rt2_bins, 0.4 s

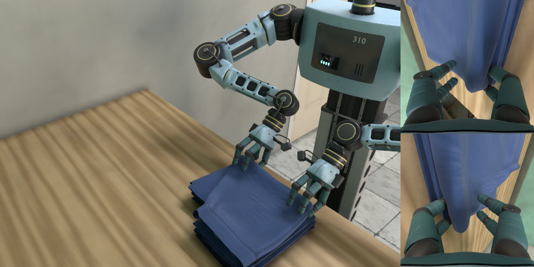R 444 -104 77, 68 -14 -72, 71 -12 69, 37, tips 18 -28 130, 19 25 131, -19 26 131, -19 -26 131. L 487 104 78, 68 -14 -72, -71 15 -69, 38, tips 18 28 131, 19 -27 131, -19 -26 131, -19 28 131. Base. Camera 1172 374 778, -62 -55 -56, -66 75 -1

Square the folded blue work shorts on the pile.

0 123 129 129 128 133 128 255 128 139 127 128 117 125 128 117 125 128 139 125 123 129 130 129 131 129 234 128 115 125 128 141 126 128 140 126 128 116 125 128 128 128
